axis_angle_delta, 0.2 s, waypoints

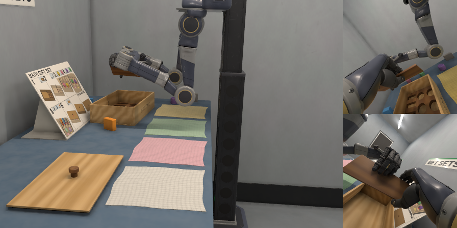R 436 -12 221, 1 71 -71, 1 71 71, 63, tips 15 9 125, 21 88 126, 4 87 126, -12 88 121, -28 84 110. L 345 7 232, 0 -71 -71, 2 71 -71, 1, tips 15 -37 124, 21 -52 126, 3 -54 125, -13 -55 121, -28 -55 109. Base. Camera 34 1750 475, 8 -96 -26, -100 -8 2

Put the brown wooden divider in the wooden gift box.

right position: 0.0 0.0 0.1; rotation: 0.37 0.74 0.56 0.2; gripper: 6.5; thumb: 0.0 -0.2 0.0; index: 0.0 0.2 0.0; middle: 0.0 0.2 0.0; ring: 0.0 0.2 0.0; little: 0.0 0.2 0.0
left position: 0.0 0.0 0.0; rotation: 0.01 0.60 0.80 0.2; thumb: 0.3 -2.7 -1.2; index: -0.1 1.8 -0.8; middle: 0.1 0.6 -0.3; ring: 0.0 0.1 0.0; little: 0.1 0.2 -0.1
